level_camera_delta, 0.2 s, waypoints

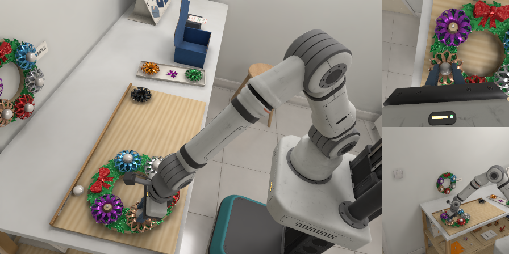R -36 721 335, -35 94 -4, -8 1 100, 29. Camera 1591, 11 72 69, 99 -14 0

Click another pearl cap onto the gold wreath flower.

R500498502500502500510
